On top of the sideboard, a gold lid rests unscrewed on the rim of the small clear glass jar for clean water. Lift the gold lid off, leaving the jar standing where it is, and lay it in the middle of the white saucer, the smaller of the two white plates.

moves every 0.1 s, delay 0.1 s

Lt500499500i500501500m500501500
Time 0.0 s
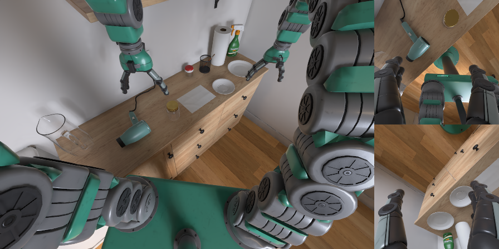C556 R594613392500600500401500513126t500425646i512574647m488574647e574520336 L465590349500600500599500487126t500575645i512426647m488426647e455499290

R497499500500499500500t500506500i500494500m500494500 L500501500t500494500i500506500m500506500
R492500499500497500500t500512500i500489500m500489500 L501503499501502499500t500488500i500512500m500512500
R485501499500494500500t500511500i500489500m500489500 L503506497503504498500t500488500i500512500m500512500
R479502498500491500500t500509499i500490499m500490499 L503509496504505497500t500490500i500511500m500511500
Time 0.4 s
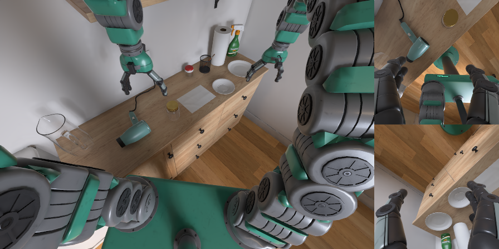C556 R591613391500600500400500508111t500436646i512563647m488563647e572520335 L466592348502600502599499484110t500564646i512437647m488437647e454499289

R471503497500488500500t500507500i500489500m500489500 L503513495505507495500t500493500i500504500m500504500
R465504495500485500500t500506500i500496500m500496500 L503516495506510493500t500495500i500504500m500504500
R460504494500482500500t500506500i500495500m500495500 L504519496507511493500t500496500i500504500m500504500
R458504494500481500500t500500501 L504523497508512493500t500498501i500507500m500507500
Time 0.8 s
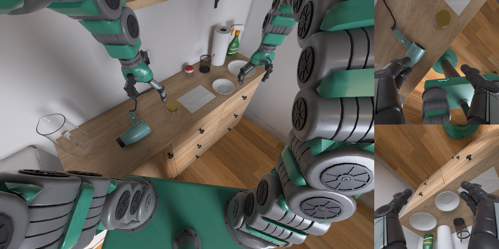C556 R576614390500600500401500486095t500444646i512555647m488555647e562519333 L467599347511599509595492471096t500557646i512443647m488443647e446503285

R458504496500482500500t500509501i500488500m500488500 L504525499508513492500t500503500i500501500m500501500
R458504496499482501500t500501500i500498500m500498500 L503527502508512492500t500501500i500501500m500501500
R458504495499481501500i500499500m500499500 L502527506509512492500t500487500i500510500m500510500
R458505494500481500500t500499499i500504500m500504500 L501526508509512492500t500498499i500500499m500500499
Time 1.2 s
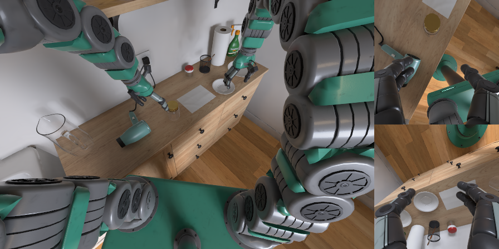C556 R557616388500600500409500458086t500446646i512549647m488549647e550519331 L469611348525595517587486452090t500555646i512448647m488448647e433510286

R458505494500482500500 L499525511509512492500t500493500i500504500m500504500
R458504495500482501500e473502495 L498525514509512492500t500505499i500495500m500495500
R458503495500482501500 L497524516509512492500
R458504495500482500500 L496522517509512492500
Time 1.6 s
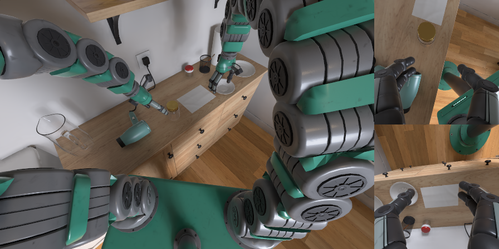C556 R539618386500600500424500435087t500447646i512552647m488552647e538520329 L470622354540589523574484435089t500554646i512448647m488448647e418522293

R458505495500481500500 L495521518509512492500
R458506495500481501500 L495522519508512492500
R458506495499482501500 L495522520508512493500
R458507495499482500500 L495522519509512493500
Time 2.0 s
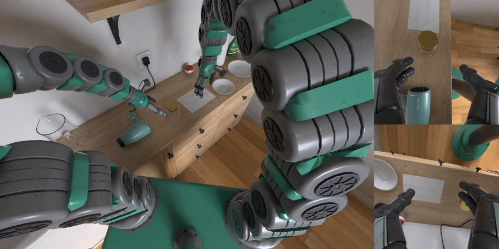C556 R520620384500600500446500416087t500447646i512552647m488552647e528521328 L468631362555580524558484420092t500555645i512447647m488447647e401539302

R459508495500481500500 L496521518509512493500
R459509495500481501500 L497520518508512492500
R459510495500483501500 L497519517508512493500e476543517
R460511495500484501500 L498517515508512493500e483536516
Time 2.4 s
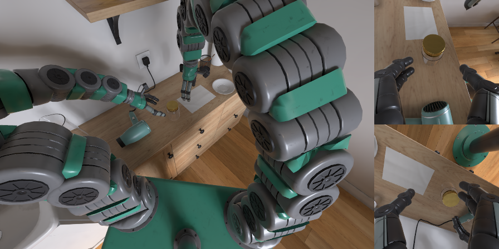C556 R502624381501600500471500404087t500447646i512552647m488552647e517525328 L467639370568570522540489409092t500555645i512447647m488447647e388560310

R463512495500487501500 L500515511508512493500e488528517
R468512496500490501500 L499513511508511494500e492520518
R475513498500494501500 L500512510507509495500e496514519
R481514499500497501500 L501508508506508495500e498510517
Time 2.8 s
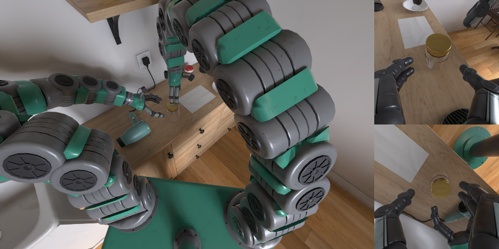C556 R488630380500600500486500401087t500447646i512552647m488552647e508529329 L467645375579559517524496403092t500555645i512447647m488447647e383570318

R488512499 L501507505504506497500e499507513
R494509499 L501505504502503499500e500504509
R498506500 L501502502501502499500e501501505
hold
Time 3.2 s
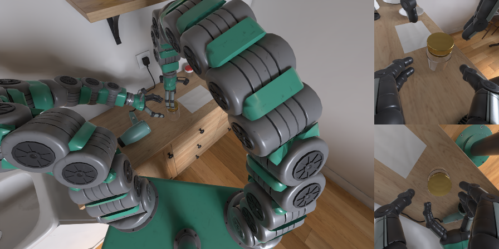C556 R484634380500600500487500401087t500447646i512552647m488552647e505532330 L468647376582556514517500401092t500555645i512447647m488447647e383573322

L500500500
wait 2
R500501498 L502502499
R499502496t500502500 L505506498t500498500
R498505496t500507500i500496500m500496500 L511510498t500494500i500504500m500504500e504501509
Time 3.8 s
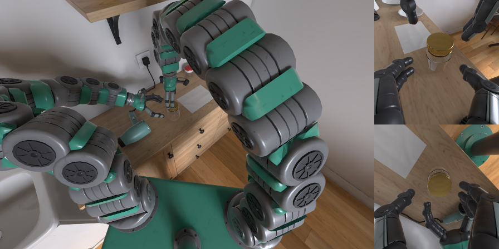C556 R484635379500600500487500401087t500447646i512552647m488552647e505532329 L468648376582556514517500401092t500555645i512447647m488447647e383574322

R499509496t500506500 L517513500e508501516
R500512497t500503500i500496500m500496500 L520515502i500505500m500505500e511504518
R500512498t500501500i500495500m500495500 L519514503500499501500t500499500i500501500m500501500e511505518
R500510500 L516512503t500495500i500504500m500504500e511503515
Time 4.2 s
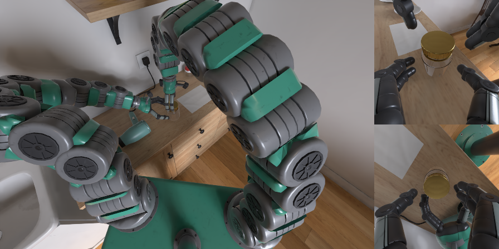C556 R484639378500600500487500401078t500453646i512548647m488548647e504534329 L476654376582556514517499401082t500550645i512451647m488451647e388575330

R500508500t500501500i500495500m500495500 L514509502t500502500i500501500m500501500e510502514
R500506500t500502500i500495500m500495500 L510507503t500499500i500504500m500504500e508501511
R500505500t500503500i500495500m500495500 L507505502i500502500m500502500e506501508
Rt500503500i500495500m500495500 L505503500t500496500i500505500m500505500e504500505
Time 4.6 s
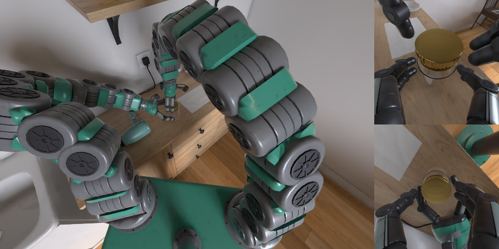C556 R484642378500600500487500401071t500454646i512542647m488542647e503536330 L481658378581556515518500402079t500549645i512453647m488453647e391576335

R500501500t500503500i500495500m500495500 Lt500496500i500505500m500505500
Rt500504500i500495500m500495500 Lt500496500i500505500m500505500
Rt500505500i500495500m500495500 L500500500i500505500m500505500
Rt500505500i500495500m500495500 Lt500496500i500505500m500505500
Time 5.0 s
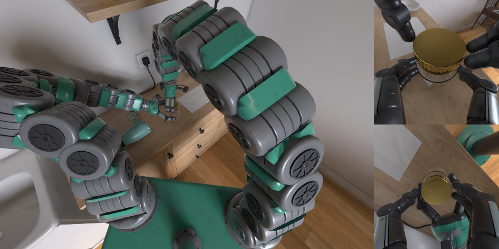C556 R484643378500600500487500401062t500458646i512537647m488537647e503536330 L482658378581556515518500402070t500545645i512458647m488458647e392576335

Rt500505500i500495500m500495500 Lt500501500i500505500m500505500
Rt500505500i500499500m500499500 Lt500498500i500501500m500501500
Rt500504499i500497499m500497499 Lt500493499i500505499m500505499
Rt500509498i500493498m500493498 Lt500486499i500508499m500508499
Rt500513498i500489498m500488498 Lt500485499i500510499m500510499
Rt500513498m500489498 Lt500485499i500511499m500512499
